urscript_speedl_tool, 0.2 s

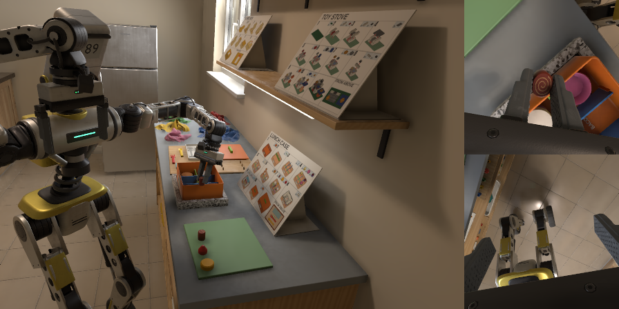R -310 244 638, 0 100 0, -57 0 -82, 110. L -78 562 1129, -21 94 -27, -78 1 62, 21. Base. Camera 697, 3 37 93, 100 -7 0

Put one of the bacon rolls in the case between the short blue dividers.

speedl(in_tool([0.000, 0.000, 0.000, 0.00, 0.00, 0.00]), a=5) # right
rq_move(0) # right
speedl(in_tool([-0.059, 0.268, -0.041, -0.40, -0.02, 1.07]), a=5) # left
rq_move(210) # left
set_base([0.000, 0.000, 0.00])
